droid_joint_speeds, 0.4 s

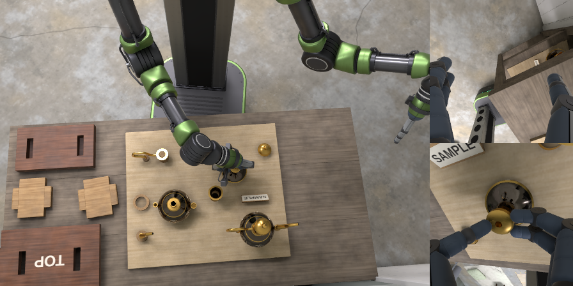R joints -33 15 86 46 -70 120, 481 165 65, 0 26 -97, -1 -97 -26, 22, tips 0 -21 128, 12 19 129, -12 18 129. L joints 73 23 95 44 -110 98, 304 701 162, 5 12 -99, 91 -42 0, 126, tips 0 75 145, 12 -74 147, -12 -74 147. Torso joints 666. Base. Camera 769 84 1388, -27 1 -96, -7 100 3

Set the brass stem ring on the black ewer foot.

[0.00, 0.00, -0.07, 0.02, 0.05, -0.06, 0.94, 0.000, 0.000, 0.000, 0.000, 0.000, 0.000, 0.000, 0.000, 0.000, 0.00, 0.00, 0.00, 0.00, 0.00, 0.00, 0.00, 0.000, 0.000, 0.000, 0.000, 0.000, 0.000, 0.000, 0.000, 0.000, 0.000, 0.000, 0.000, 0.000]
